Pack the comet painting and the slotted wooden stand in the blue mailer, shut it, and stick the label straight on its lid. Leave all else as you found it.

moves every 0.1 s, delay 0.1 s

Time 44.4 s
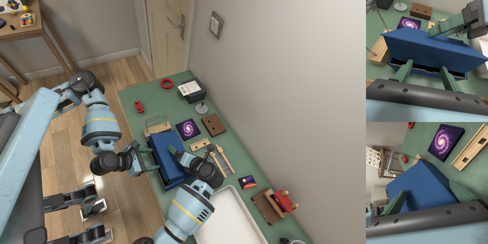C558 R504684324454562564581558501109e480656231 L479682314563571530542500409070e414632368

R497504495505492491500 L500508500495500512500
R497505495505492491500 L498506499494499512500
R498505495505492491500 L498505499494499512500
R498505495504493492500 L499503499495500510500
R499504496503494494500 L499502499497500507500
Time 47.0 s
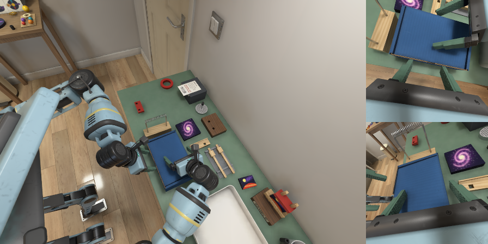C558 R502688324454562563586514549108e479661229 L475679313546587521543500410070e413630370

R510464484501502496500e507481482 L504466525506508501500
R512460473502503493460e508481466 L509464538511516502493
R514460464503504490460 L513465546513519502500
R513462464504504490460 L514468550513520502495
R509474474503503494460 L515474552514521502500
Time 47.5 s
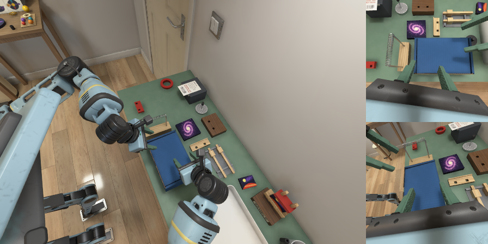C558 R509668310467565569590500544048e483653213 L479661333549584524517518403052e402622379

R505486487501501497472 L515479555515521502500
R502496496 L516486557515520502500
L517492559516520503500e481500516
L516496558516520503500e484500513
L516498557516519503500
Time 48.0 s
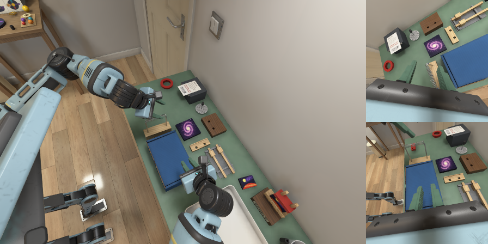C558 R511664306469565570590497543020e483651209 L488653368555579528476547415052e391621388

L516501558516519503500
L516504558516519503500
L516509557517520503500
L516516554517520503500
L514526551517519503500
